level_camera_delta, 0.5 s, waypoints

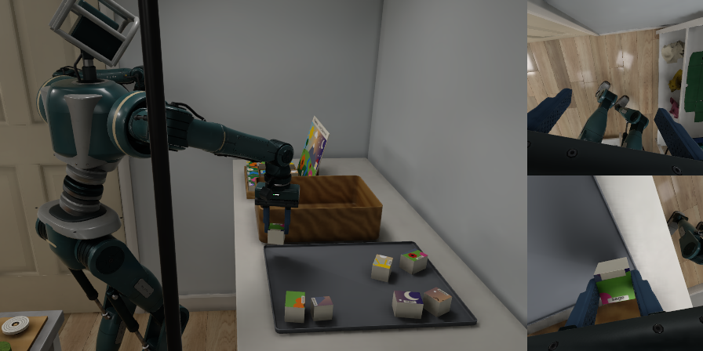R 41 536 1022, 0 100 0, -99 0 14, 41. L -471 439 1702, 0 100 -1, 96 0 -27, 110. Base. Camera 630, 0 35 94, 100 -1 0

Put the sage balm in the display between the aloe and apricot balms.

R497419579500453501498 L500500500 B500500500
